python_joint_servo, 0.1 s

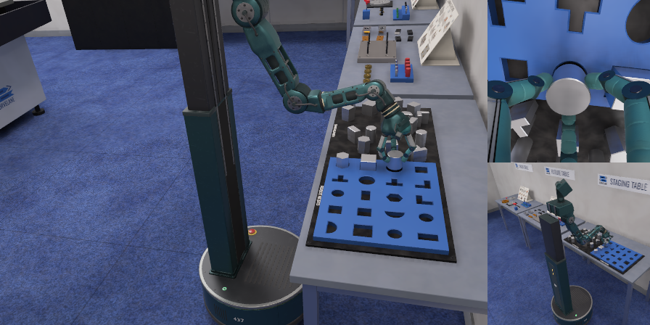R joints 0 19 87 -17 -66 -158, 569 -34 892, 7 -4 -100, -93 36 -7, 44, tips 0 -31 152, 26 15 152, -26 15 152. Torso joints 750. Base. Camera 579 -1426 1708, -32 79 -51, 94 32 -10
arm.servo_j([0.001, 0.340, 1.524, -0.290, -1.145, -2.753])
arm.gripper.move(0.044)
arm.move_thumb(0.000, -0.031, 0.152)
arm.move_index(0.026, 0.015, 0.152)
arm.move_middle(-0.026, 0.015, 0.152)
torso.move(0.750)
base.move(0.000, 0.000, 0.000)

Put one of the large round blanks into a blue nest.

arm.servo_j([-0.007, 0.354, 1.507, -0.303, -1.159, -2.752])
arm.gripper.move(0.029)
arm.move_thumb(0.000, -0.012, 0.145)
arm.move_index(0.005, 0.001, 0.141)
arm.move_middle(-0.004, 0.002, 0.141)
